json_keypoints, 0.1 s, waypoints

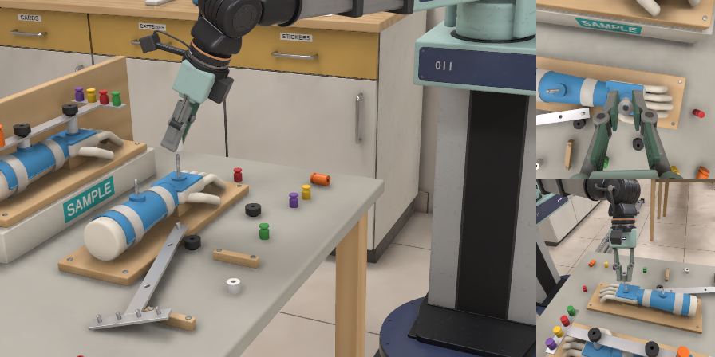R 670 -361 117, 8 -43 -90, -98 -18 0, 17. Camera 1678 291 516, -84 -41 -37, -43 90 -2
{"arm": {"points": [660.7, -309.3, 224.9, 687.8, -357.4, 116.8, 651.8, -363.8, 116.8]}}

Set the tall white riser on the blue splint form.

{"arm": {"points": [661.0, -308.5, 216.4, 679.8, -358.9, 108.7, 659.6, -362.3, 108.7]}}
